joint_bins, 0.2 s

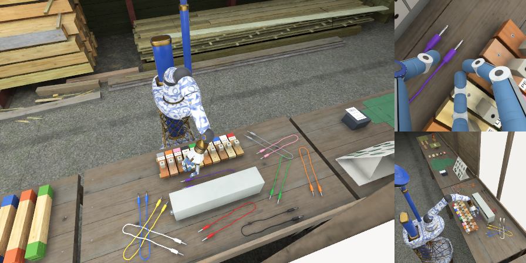R joints -3 50 5 79 -42 54 -159, 646 -63 90, 13 -48 -87, -98 -21 -4, 26, tips 0 -39 147, 10 6 147, -10 6 147. Torso joints 576. Base. Camera 1194 -158 1092, -61 17 -77, 31 95 -3

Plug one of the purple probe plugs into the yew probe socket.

128 150 129 101 129 132 124 46 128 128 128 128 128 128 128 128 128 128 128 128 128
